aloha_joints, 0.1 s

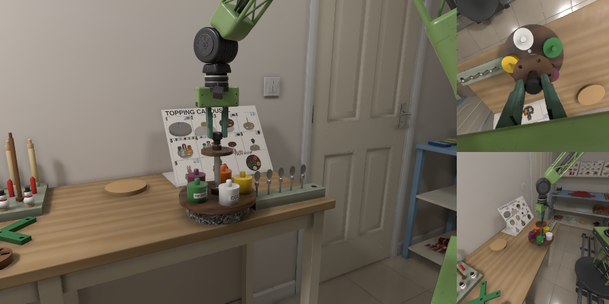R joints -5 23 113 0 44 35, 721 58 218, 0 0 -100, 50 87 0, 30. Torso joints 611. Base. Camera 154 669 376, 64 -74 -23, -76 -65 0
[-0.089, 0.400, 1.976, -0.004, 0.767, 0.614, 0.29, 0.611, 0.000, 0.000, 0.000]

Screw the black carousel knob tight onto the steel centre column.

[-0.088, 0.401, 1.975, 0.008, 0.763, 0.971, 0.00, 0.611, 0.000, 0.000, 0.000]
